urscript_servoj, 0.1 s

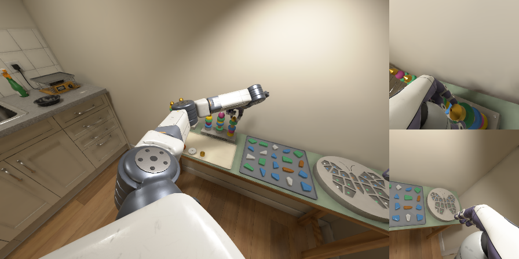R joints 117 15 -78 101 -98 101 -96, 477 31 424, 0 0 -100, 100 0 0, 96, tips 15 -12 123, 21 106 124, 4 106 125, -13 107 122, -28 104 102. L joints 67 56 -58 76 38 -105 97, 591 534 165, 1 -1 -100, -2 -100 0, 18, tips 14 -24 124, 16 -68 125, 7 -45 69, -10 -42 62, -22 -40 56. Torso joints 688. Base. Head 63 40. Camera 89 76 609, 35 68 -64, 89 -46 0
servoj([2.0339, 0.2649, -1.3583, 1.7649, -1.7145, 1.7640, -1.6734]) # right
rq_move(0) # right
set_thumb([0.015, -0.012, 0.123]) # right
set_index([0.021, 0.106, 0.124]) # right
set_middle([0.004, 0.106, 0.125]) # right
set_ring([-0.013, 0.107, 0.122]) # right
set_little([-0.028, 0.104, 0.102]) # right
servoj([1.1679, 0.9765, -1.0156, 1.3308, 0.6565, -1.8391, 1.6872]) # left
rq_move(208) # left
set_thumb([0.014, -0.024, 0.124]) # left
set_index([0.016, -0.068, 0.125]) # left
set_middle([0.007, -0.045, 0.069]) # left
set_ring([-0.010, -0.042, 0.062]) # left
set_little([-0.022, -0.040, 0.056]) # left
set_torso([0.688])
set_base([0.000, 0.000, 0.0000])
set_head([1.0937, 0.6941])

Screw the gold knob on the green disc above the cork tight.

rq_move(255) # left
set_thumb([0.016, -0.039, 0.121]) # left
set_index([0.017, -0.052, 0.122]) # left
set_middle([0.007, -0.045, 0.068]) # left
set_little([-0.021, -0.040, 0.057]) # left
set_base([0.000, 0.000, 0.0001])
set_head([1.0924, 0.6933])
